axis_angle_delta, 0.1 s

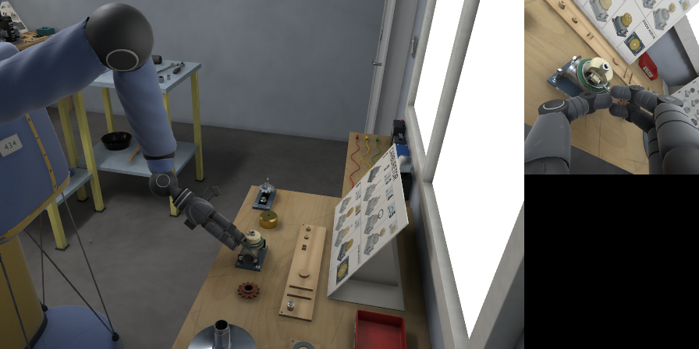R 775 -70 76, 83 -19 -53, 23 -75 62, 0, tips 0 -10 158, 15 7 160, -15 7 159. Base. Camera 943 -959 810, -11 86 -50, 99 14 2

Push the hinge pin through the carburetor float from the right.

position: 0.2 0.3 -0.4; rotation: 0.20 0.09 0.98 0.4; thumb: 0.0 0.1 0.0; index: 0.0 0.0 -0.1; middle: 0.0 0.0 0.0
base: 0.0 0.0 0.0
